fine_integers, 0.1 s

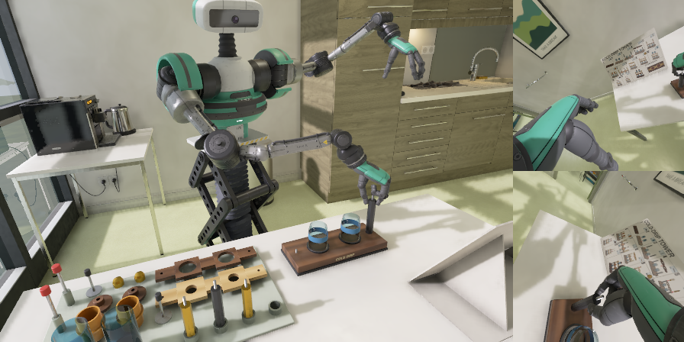R 559 122 885, 1 -1 -100, 77 64 0, 8, tips 18 31 125, 15 62 126, 6 45 69, -10 42 62, -22 40 56. L 410 489 1205, -1 0 -100, -100 1 1, 96, tips 15 12 123, 21 -106 124, 4 -106 125, -13 -107 122, -28 -104 102. Base. Camera 952 -597 1309, -74 55 -38, 62 79 -5
55926,12176,88509,13200,28337,-110,785,1838,3081,12480,1516,6242,12590,612,4492,6924,-956,4159,6165,-2169,4026,5616,41049,48929,120516,22098,-22281,-57,9600,1511,1201,12309,2106,-10569,12422,399,-10624,12529,-1252,-10687,12155,-2813,-10441,10220,0,0,0

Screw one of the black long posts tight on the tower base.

55879,12205,88519,13207,28336,-115,1290,1838,2681,12480,1516,6642,12590,608,4487,6841,-958,4156,6166,-2146,4028,5629,41029,48928,120522,22099,-22283,-55,9600,1512,1201,12309,2106,-10569,12422,399,-10624,12529,-1252,-10687,12155,-2813,-10441,10220,-2,0,1
